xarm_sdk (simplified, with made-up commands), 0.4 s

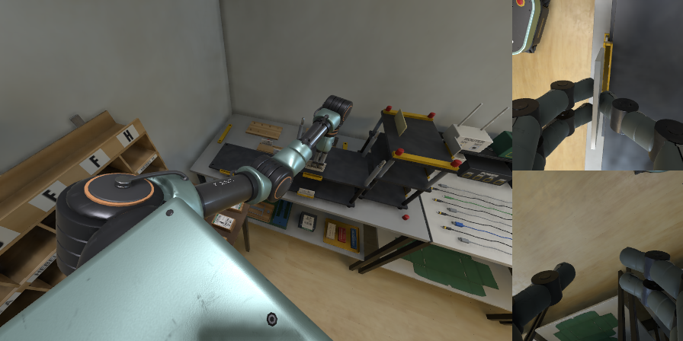R 226 -303 883, 9 -15 -98, 21 97 -12, 36, tips 0 -27 145, 12 26 147, -12 26 147. L 644 176 1075, -6 -2 -100, 93 37 -6, 0, tips 0 8 145, 12 -8 146, -12 -8 146. Base. Head 40 50. Camera 110 48 1613, 49 41 -77, 64 -77 0
right.set_servo_cartesian([226.0, -302.6, 882.9, -172.9, 7.0, 168.6])
right.set_gripper_position(242)
right.move_thumb(0.0, -27.1, 145.4)
right.move_index(11.5, 25.8, 146.5)
right.move_middle(-11.5, 25.8, 146.5)
left.set_servo_cartesian([644.0, 175.7, 1075.2, -176.4, -0.3, 111.9])
left.set_gripper_position(0)
left.move_thumb(0.0, 7.6, 145.0)
left.move_index(11.5, -8.0, 146.2)
left.move_middle(-11.5, -8.1, 146.3)
base.move(0.0, 0.0, 0.0)
head.move(40.0, 50.1)

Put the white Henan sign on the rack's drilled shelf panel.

right.set_servo_cartesian([227.2, -302.2, 882.7, -172.8, 6.9, 168.6])
right.set_gripper_position(245)
right.move_thumb(0.0, -27.4, 145.5)
right.move_index(11.5, 26.3, 146.6)
right.move_middle(-11.5, 26.3, 146.6)
left.set_servo_cartesian([646.8, 175.6, 1068.7, -176.3, -0.3, 111.9])
left.set_gripper_position(1)
left.move_thumb(0.0, -6.5, 138.0)
left.move_index(11.5, 4.9, 140.2)
left.move_middle(-11.5, 4.9, 140.3)
base.move(0.2, 0.1, 0.0)
